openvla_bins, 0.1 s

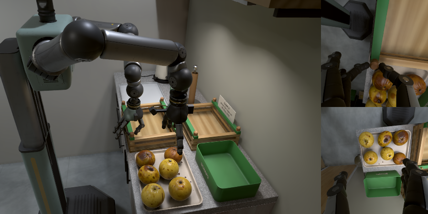R 51 109 895, -5 85 53, -21 -52 82, 126, tips 0 -75 145, 23 74 147, 0 74 147, -23 74 147. L -139 124 1197, -11 86 50, 95 -7 32, 20, tips 0 19 144, 23 -83 143, 0 -19 146, -23 -78 145. Base. Camera 863, 5 -85 -53

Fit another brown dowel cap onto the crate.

128 128 128 128 128 128 255 128 128 128 128 128 128 128 128 128 128 128 128 128 120 123 128 128 128 65 128 131 129 128 121 124 128 126 129 128 120 123 128 128 128
